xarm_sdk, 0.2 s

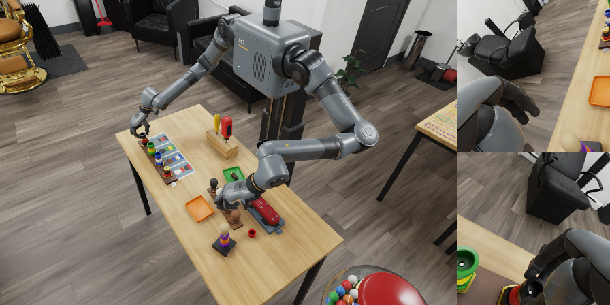R 515 -384 84, -10 4 -99, 98 -18 -11, 23, tips 15 27 123, 25 65 124, 6 67 124, -14 42 57. L 469 370 288, 0 0 -100, -76 65 0, 58, tips 17 -10 124, 27 -84 125, 6 -85 125, -13 -40 66. Base. Camera 813 811 1064, -42 -59 -69, -82 57 1
right.set_servo_cartesian([514.8, -384.3, 84.2, -173.7, -1.3, 79.5])
right.set_gripper_position(202)
right.move_thumb(15.4, 26.7, 123.1)
right.move_index(25.1, 64.6, 124.2)
right.move_middle(5.6, 67.5, 124.5)
right.move_ring(-13.5, 42.3, 56.8)
left.set_servo_cartesian([468.7, 370.4, 288.2, -179.9, -0.1, -130.2])
left.set_gripper_position(515)
left.move_thumb(16.6, -9.5, 124.0)
left.move_index(26.9, -83.7, 124.8)
left.move_middle(5.6, -84.6, 124.8)
left.move_ring(-13.1, -39.9, 66.2)
base.move(0.0, 0.0, 0.0)

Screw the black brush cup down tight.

right.set_servo_cartesian([514.3, -386.7, 81.1, -173.7, -0.8, 51.5])
right.set_gripper_position(69)
right.move_thumb(23.8, 74.0, 97.3)
right.move_index(23.1, 40.8, 114.3)
right.move_middle(5.6, 42.1, 112.3)
right.move_ring(-13.3, 41.5, 57.2)
left.set_servo_cartesian([469.3, 370.1, 288.0, -179.9, -0.1, -130.2])
left.move_thumb(16.6, -9.6, 124.0)
left.move_index(26.9, -83.9, 124.8)
left.move_middle(5.6, -85.1, 124.9)
left.move_ring(-13.3, -40.2, 65.7)
base.move(0.0, -0.1, 0.0)
